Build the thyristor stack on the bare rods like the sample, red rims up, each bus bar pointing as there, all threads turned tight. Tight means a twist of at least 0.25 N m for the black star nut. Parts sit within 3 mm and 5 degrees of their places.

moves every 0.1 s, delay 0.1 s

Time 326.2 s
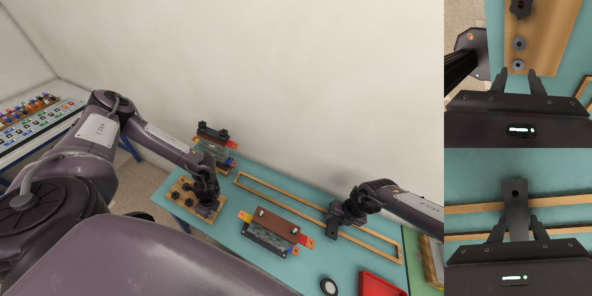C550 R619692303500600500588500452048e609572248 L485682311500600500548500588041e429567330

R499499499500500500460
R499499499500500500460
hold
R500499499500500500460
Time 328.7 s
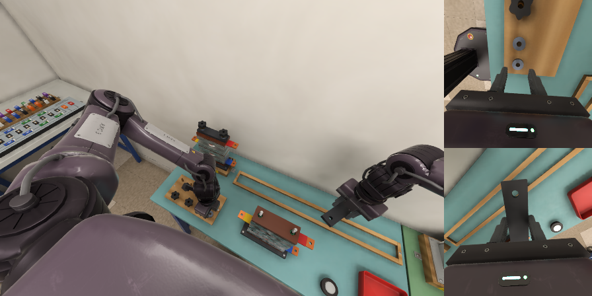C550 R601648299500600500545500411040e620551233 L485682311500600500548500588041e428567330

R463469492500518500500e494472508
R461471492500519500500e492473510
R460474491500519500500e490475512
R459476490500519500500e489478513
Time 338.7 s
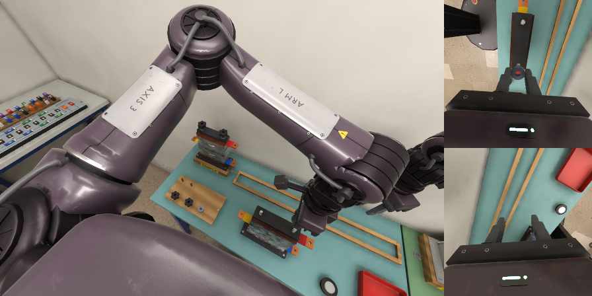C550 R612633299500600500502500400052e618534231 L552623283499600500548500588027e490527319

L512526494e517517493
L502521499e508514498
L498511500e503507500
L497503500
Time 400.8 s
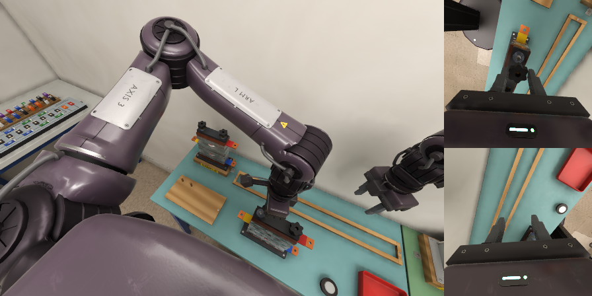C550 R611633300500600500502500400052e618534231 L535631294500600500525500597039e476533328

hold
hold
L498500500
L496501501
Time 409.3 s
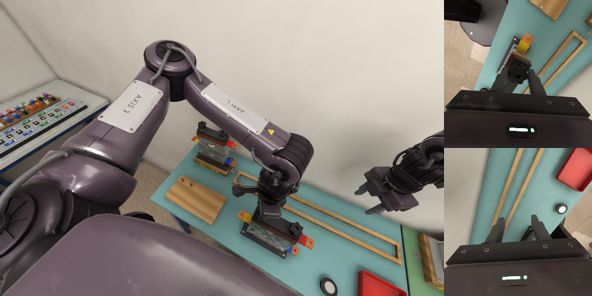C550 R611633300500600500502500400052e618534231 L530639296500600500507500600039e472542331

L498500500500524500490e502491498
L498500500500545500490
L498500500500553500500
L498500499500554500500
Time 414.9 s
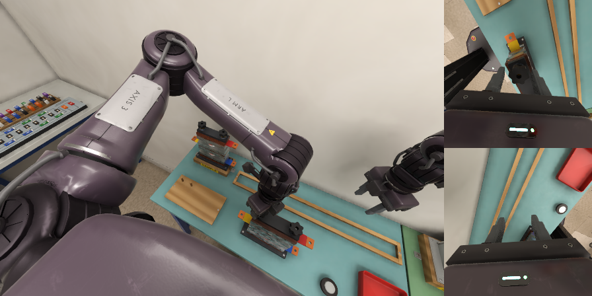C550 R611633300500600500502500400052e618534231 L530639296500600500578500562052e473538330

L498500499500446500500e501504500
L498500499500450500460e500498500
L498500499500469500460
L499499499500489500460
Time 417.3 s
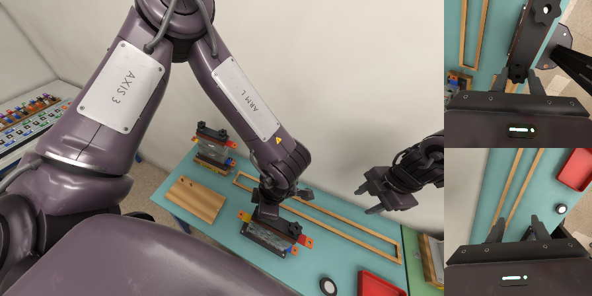C550 R611633300500600500502500400052e617534231 L531639296501600500468500405038e481516318

L493500502500554501500e508488487
L493500502501554501500e504495494
L494500503501554501500e504498496
L494500503501554501500e503500498
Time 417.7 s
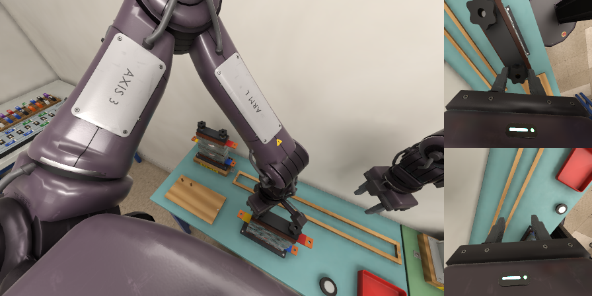C550 R611633300500600500502500400052e617534232 L530639296501600499408500460038e483512314

L495500503501554501500e504498496
L495500503501550500514
L496500503501531500500
L496500503501511500500
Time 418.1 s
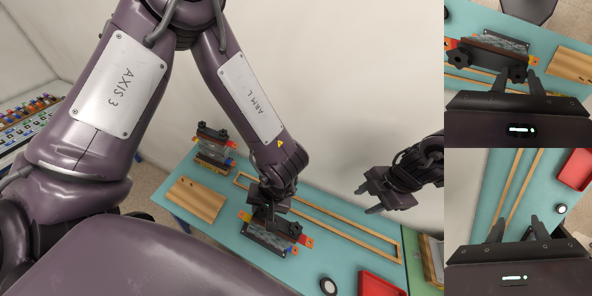C550 R611633300500600500502500400052e617534232 L530639295500600499406501534038e485510312

L496500503501502500500
hold
hold
hold
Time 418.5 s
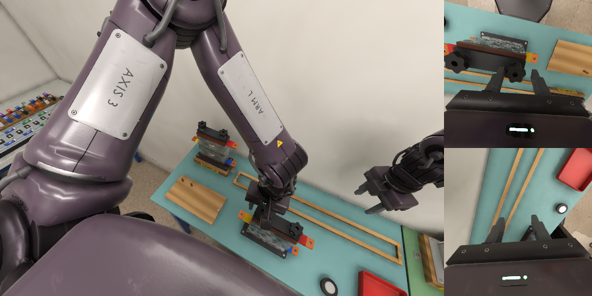C550 R611633300500600500502500400052e618534231 L530640296500600499408500539052e486509310

L500499498501500500500
hold
hold
hold
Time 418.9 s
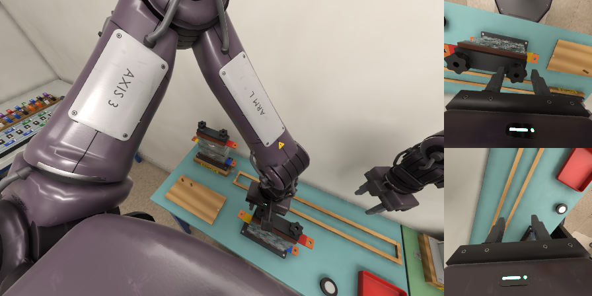C550 R611633300500600500502500400052e617534231 L530639296500600500408500539052e486509310

hold
L498499500500478500500
L499499499500457500500
L499500499500451500500
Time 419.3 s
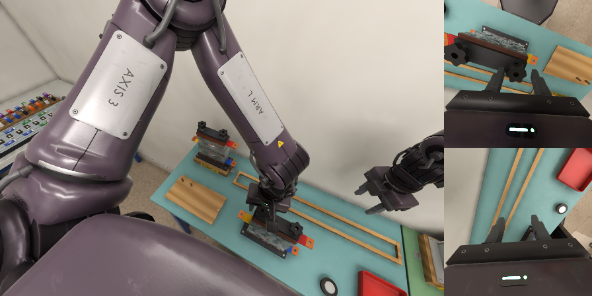C550 R611633300500600500502500400052e618534231 L530639296500600500401500517052e485510312

L498500500500450500500
L498499500500450499500e494512511
L499499499500450499500
L499500499500450500500
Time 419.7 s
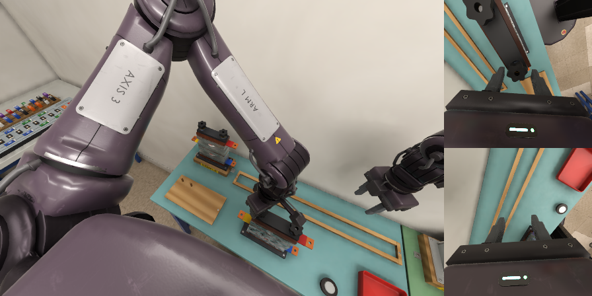C550 R611633300500600500502500400052e618534231 L530639296500600500417500444052e482516317

L499500500500450500500
L499499500500450500500
L498499500500450500500
L498500499500450500500e496511507
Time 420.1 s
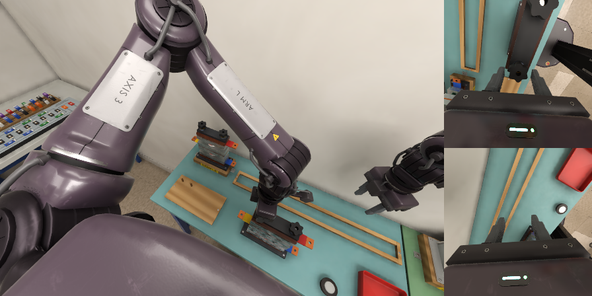C550 R611633300500600500502500400052e618534231 L530639296500600500480500402052e479522322

L499500499500450500500
L499499499501450500500
L498500499500450500500
L498500499500450500500
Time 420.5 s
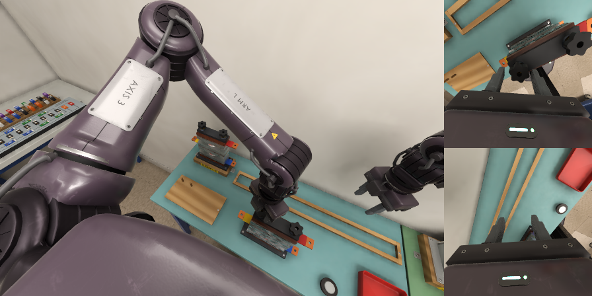C550 R611633300500600500502500400052e618534231 L530639296500600500554500416052e477527326

L499499500500450500500e497512505
L499499500500450500500
L498500499500450500500
L498500499500450500500e497512504
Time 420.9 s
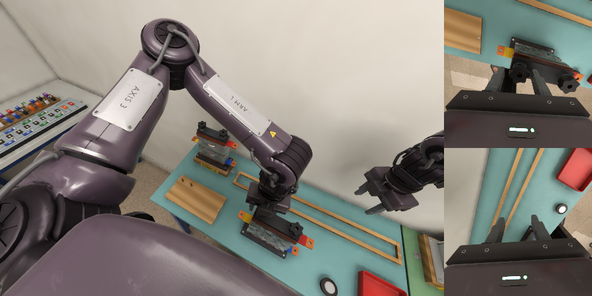C550 R611633300500600500502500400052e618534231 L530640296500600500597500478052e475533328

L499499500500450500500
L499499500500449500500
L498500500500450500500e497511503
L498500499500450500500
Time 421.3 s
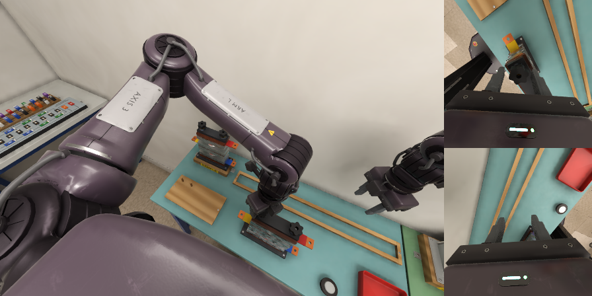C550 R611633300500600500502500400052e618534231 L530639296500600500585500552052e473539330

L499499499500450500500e501501500
L499499499500450500500e502498499
L499499499500453500460
L498500499500470500460
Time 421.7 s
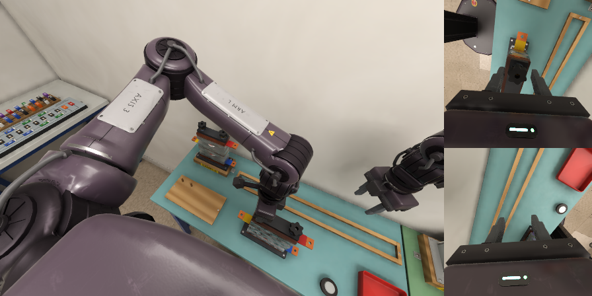C550 R611633300500600500502500400052e618534231 L530640296500600500526500597052e473540331

L498500500500490500460
hold
L499499499500505500500
L499499501500524500461e502492498
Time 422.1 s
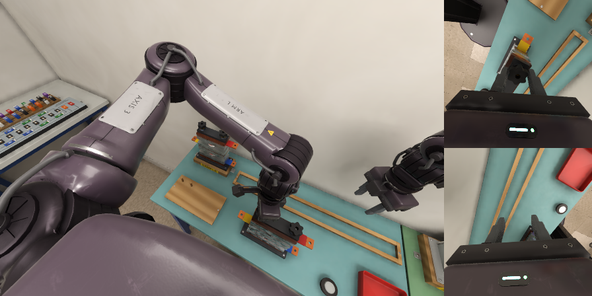C550 R611633300500600500502500400052e618534231 L530640295500600500510500600039e472543331

L499499500500544500500
L499499500500553500500
L498499499500554500500e504487496
L498499499500554499500
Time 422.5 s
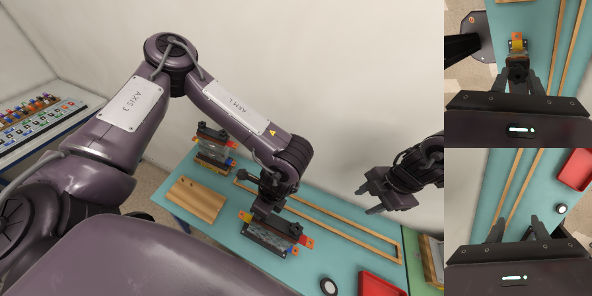C550 R611633300500600500502500400052e618534231 L530639296500600500575500566038e474537329

L498499498500554500500e505486495
L497499498500555500500
L497499498500555500500
L496499498500554500500e504486494
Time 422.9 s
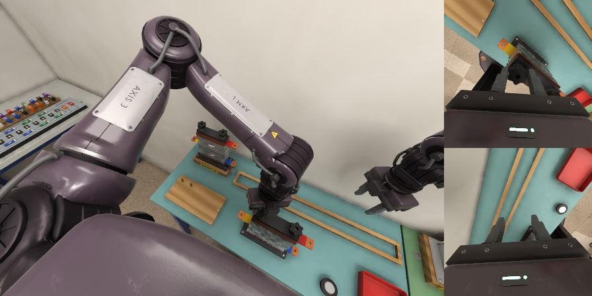C550 R611633299500600500502500400052e617534231 L531640296500600500600500499038e475532328

L495499497500554500500e504484493
L495499498500555500500e504486493
L494499498499555500500e504486493
L494499498499554500500e505486492
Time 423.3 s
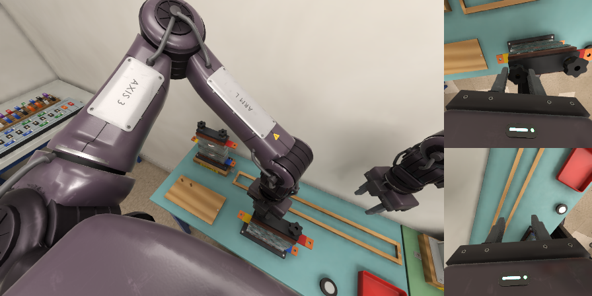C550 R611633299500600500502500400052e617534231 L531640296500600501566500425038e477526325

L493499499500554500500e505487491
L493499499500554501500e505487491
L493499500500554501500e507487489
L493499500500555501500e508486488
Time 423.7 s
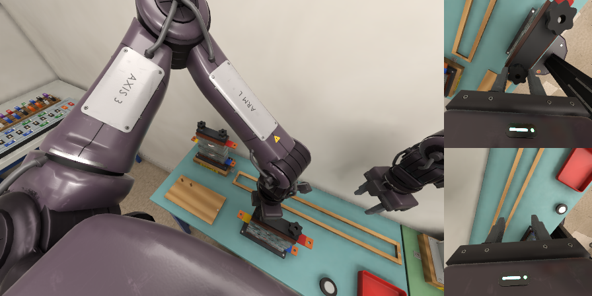C550 R611633300500600500502500400052e617534231 L531640296501600500489500401038e479520321

L493499501501554501500e509487487
L493499502501554501500e509487486
L493499502501554501500
L493499503501554501500e505495493
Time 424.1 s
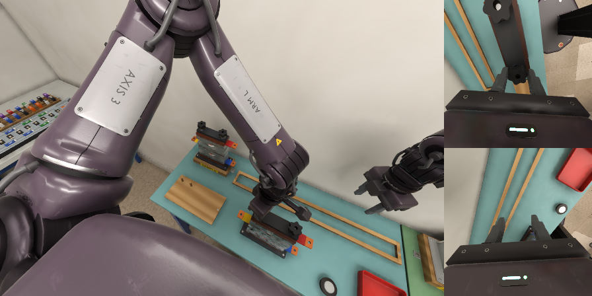C550 R611633300500600500502500400052e617534232 L531640295501600499419500441038e482514316

L494499503502554501500e504497495
L495499504502554500500e507493490
L495499504501550500514e509490486
L496499504501531500500
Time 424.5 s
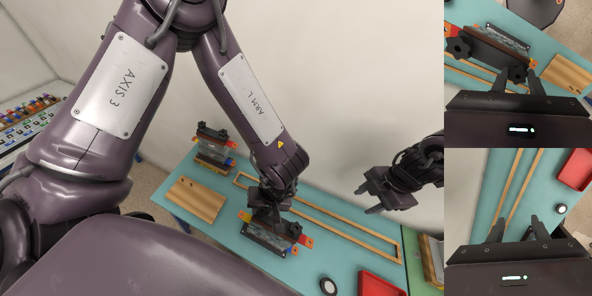C550 R611633300500600500502500400052e617534232 L530640295500600499402500520038e485511312

L496499504501511500500
hold
hold
L499500499
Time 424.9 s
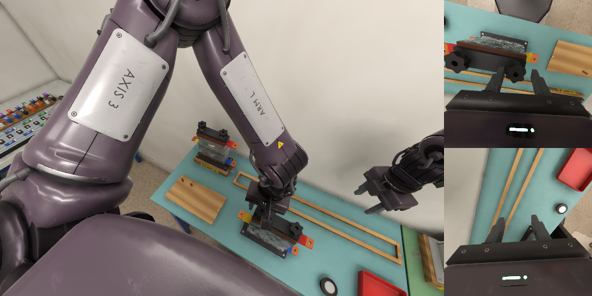C550 R611633300500600500502500400052e618534231 L530640296500600499407500538052e487509309

hold
hold
hold
hold
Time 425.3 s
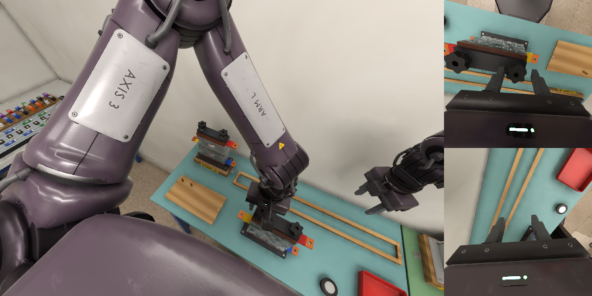C550 R611633300500600500502500400052e617534231 L530640296500600500407500538052e487509309

hold
hold
L499499499500477500500
L499499499501454500500
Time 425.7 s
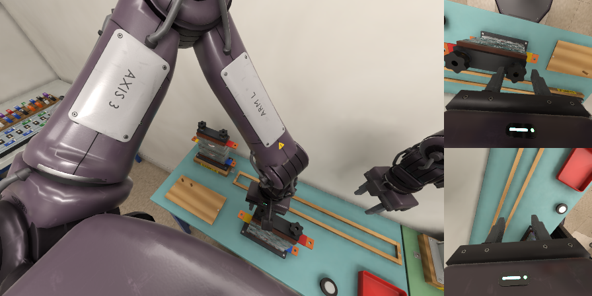C550 R611633300500600500502500400052e618534231 L530640296500600500406500533052e487509309

L499499499501447500500
L498500500500446499500
L498500500500445499500e492513514
L498499499500446500500
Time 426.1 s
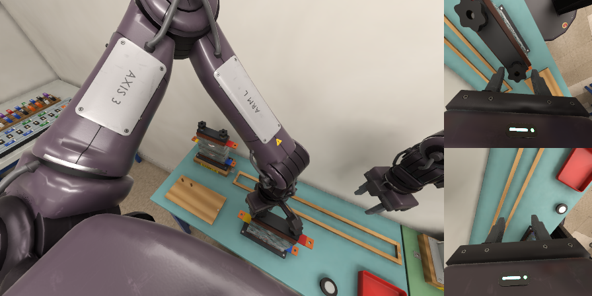C550 R611633300500600500502500400052e618534231 L530640296500600500417500445052e482516317

L499499499500446500500
L499500499500446500500
L499500500500446500500e494514510
L499499500500446500500
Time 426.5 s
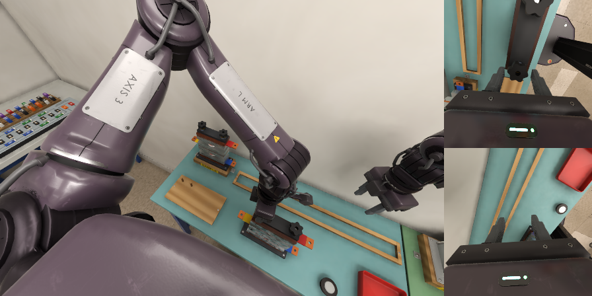C550 R611633300500600500502500400052e618534231 L530640296500600500484500401052e479522322

L499499500500446500500
L498500499500446500500
L498500499501446500500e496512507
L499499499501446500500
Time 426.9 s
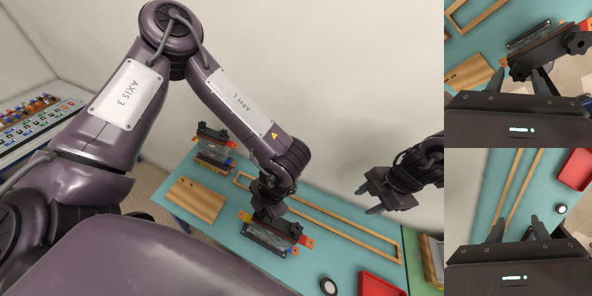C550 R611633300500600500502500400052e618534231 L530640296500600500554500416052e477527325

L499499499500446500500
L499500499500446500500
L498500500500445500500e498513504
L498499500500446500500
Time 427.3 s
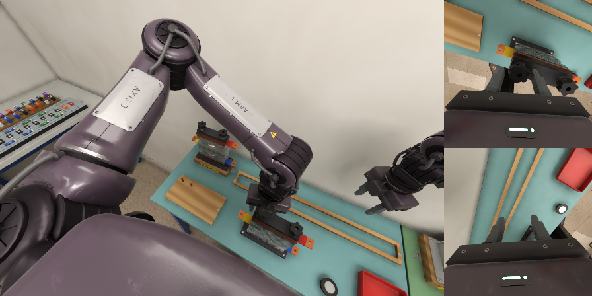C550 R611633300500600500502500400052e618534231 L530640296500600500599500484052e475533328

L499499500500446500500
L498500499500446500500
L498500499500446500500e497512503
L499499499500446500500
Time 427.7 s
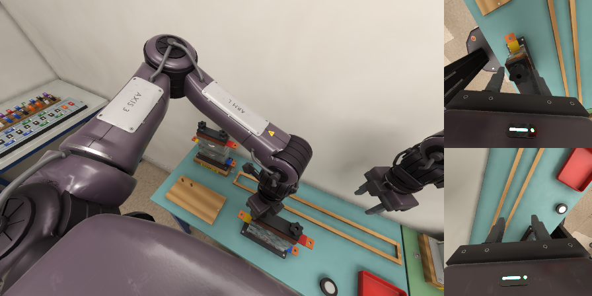C550 R611633300500600500502500400052e618534231 L530640296500600500578500562052e473539330

L499499499500446500500e502501499
L498500499500449500460e500497500
L498500500500469500460
L498499499500489500460
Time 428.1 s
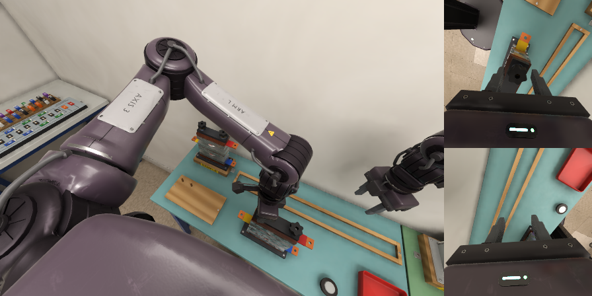C550 R611633300500600500502500400052e618534231 L530640296500600500513500599052e473541331

L499499500
L499500500500505500460
L499500500500524500490
L499500500500544500490e502489498
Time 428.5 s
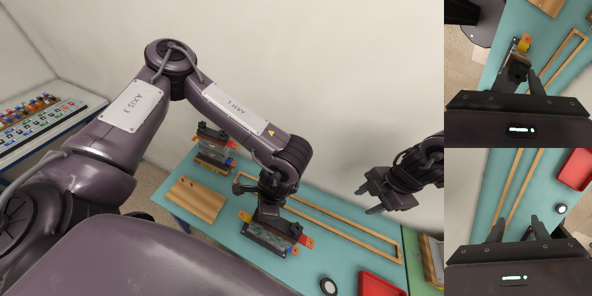C550 R611633300500600500502500400052e618534231 L530640296500600500517500598039e473541331

L499500500500553500490
L499500499500554500500
L498500499500554500500e505486495
L498500498500554500500
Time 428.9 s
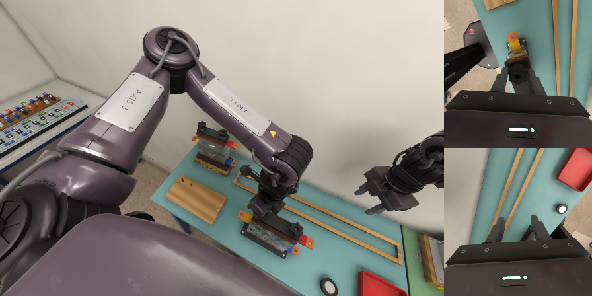C550 R611633300500600500502500400052e618534231 L531640296500600500582500557039e474536329

L497500498500555500500
L497500497500555500500e505487494
L496500497500554500500
L495500497500554500500e505486493
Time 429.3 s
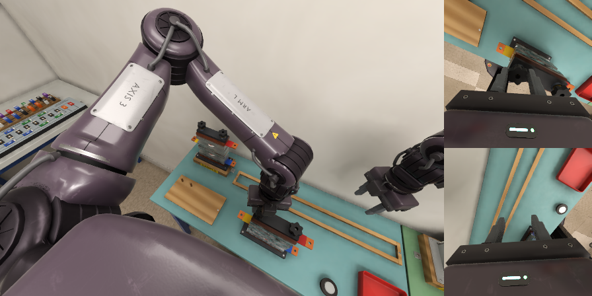C550 R611633299500600500502500400052e617534231 L531640296500600500597500477039e476530326

L495500497500555500500e506486492
L494500498500555500500e505486492
L493500498499554500500e505486491
L493500499499554501500
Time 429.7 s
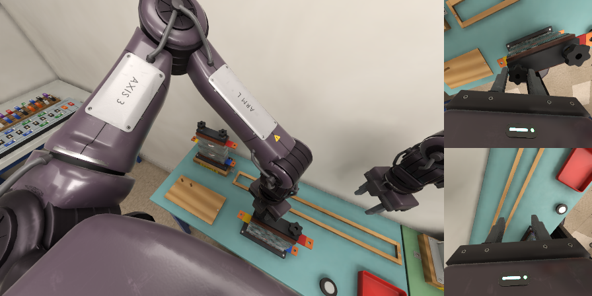C550 R611633300500600500502500400052e617534231 L531640296501600501549500413039e478523323

L493500499500555501500
L492500500500555501500
L492500500500554501500
L492500501500554501500e509486486
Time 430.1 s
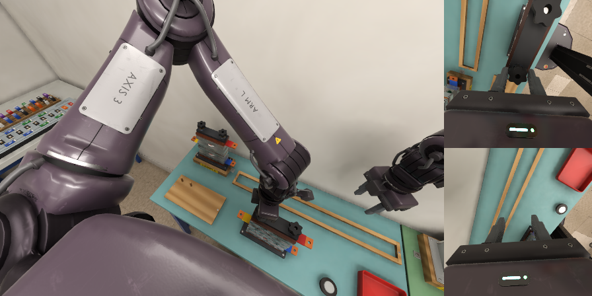C550 R611633300500600500502500400052e617534231 L531640296501600500468500405039e481518319

L493500502501554501500
L493500503501554501500e505495493
L493500503501554501500e504498496
L494500504502554501500e503500499
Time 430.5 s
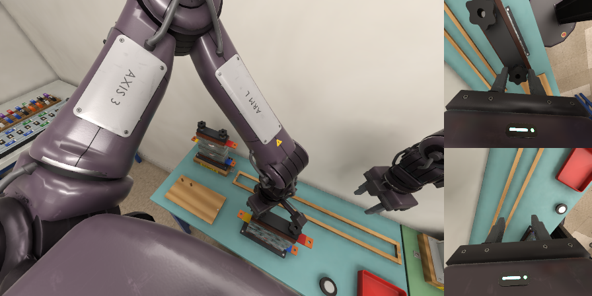C550 R611633300500600500502500400052e617534232 L531640295501600499408500460039e483513315

L494500504502554500500e504498496
L495500504502550500513e507494490
L496500504502531500500
L496500504501511500500
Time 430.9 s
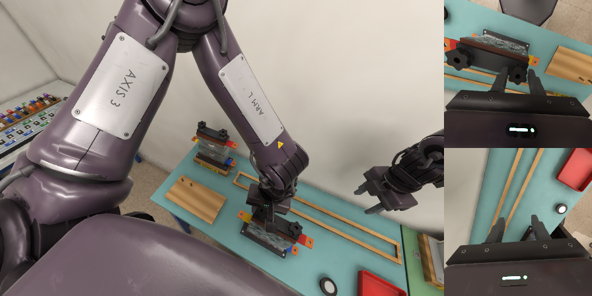C550 R611633300500600500502500400052e617534232 L530640295500600499406500535039e485511312

hold
hold
hold
L500499498
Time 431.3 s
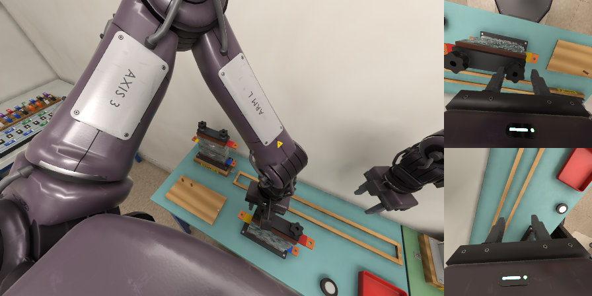C550 R611633300500600500502500400052e618534231 L530640296500600499408500539052e486510311

hold
hold
hold
hold
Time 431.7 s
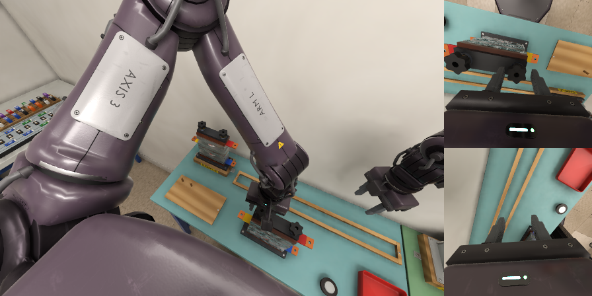C550 R611633300500600500502500400052e617534231 L530640296500600500408500538052e486510311

L498499500500477500500
L498499499500454500500
L499500499500447500500
L499500500501447500500
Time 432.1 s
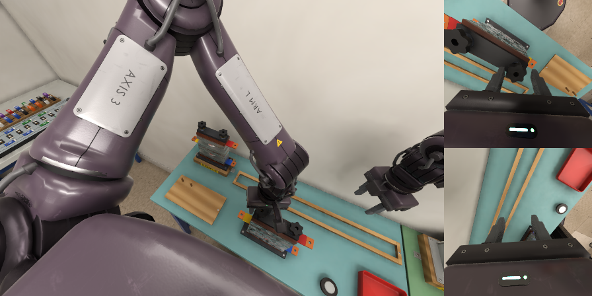C550 R611633300500600500502500400052e618534231 L530640296500600499400500495052e484513314

L499500500501446500500e494513512
L499499499500446500500
L498499499500446500500
L498500500500446500500e494514510
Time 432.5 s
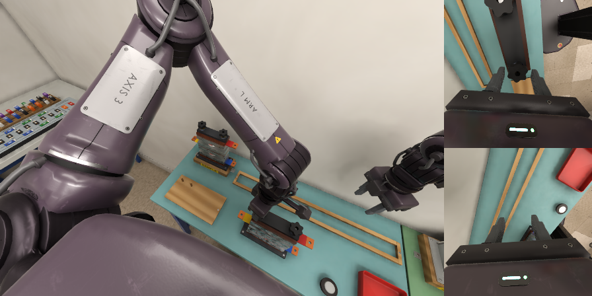C550 R611633300500600500502500400052e618534231 L530640296500600500436500423052e481519320

L498500500500446500500
L499499500501446500500
L499499499501446500500
L498500499500446500500e495514508
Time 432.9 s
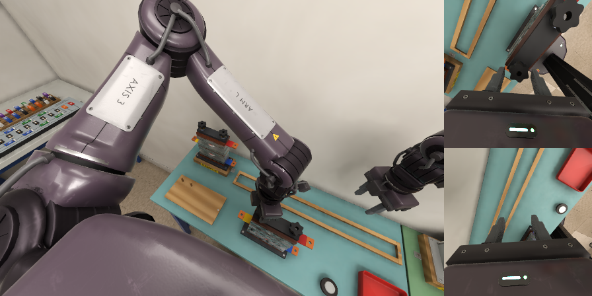C550 R611633300500600500502500400052e618534231 L530640296500600500514500401052e478525324

L498500499500446500500
L499499499500446500500
L499500500500446500500e496514506
L498500500501446500500
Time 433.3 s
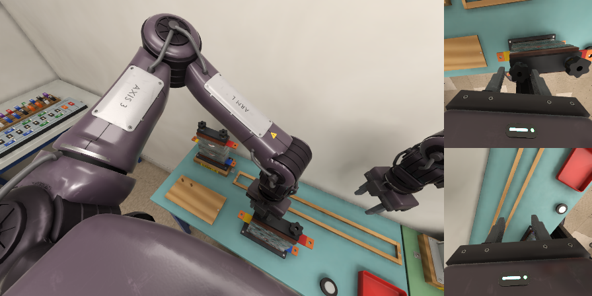C550 R611633300500600500502500400052e618534231 L530640296500600500583500444052e476532328

L498499499501446500500
L499499499500450500500
L499500500500469500500
L499500500500489500500e500500500
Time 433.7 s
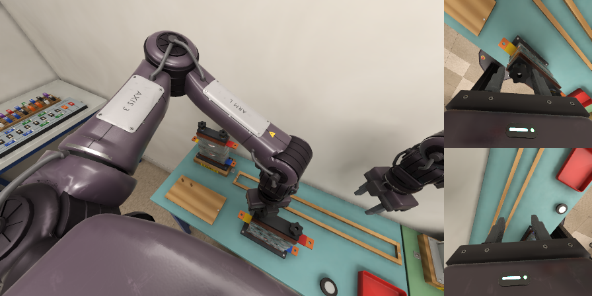C550 R611633300500600500502500400052e618534231 L530640296500600500598500519052e474539330

hold
L498499499500501500460
L498499499500501500460
L498500499500500500460
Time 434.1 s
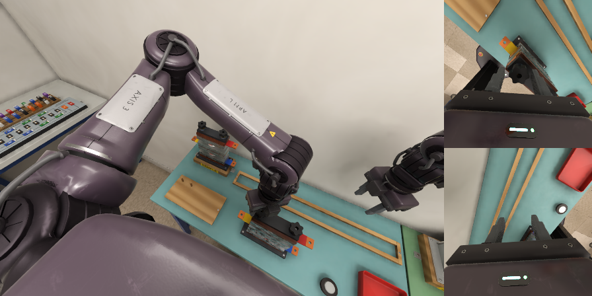C550 R611633300500600500502500400052e618534231 L530640296500600500598500520052e474538330

hold
L496500499500500500460
hold
L496500499500504500500
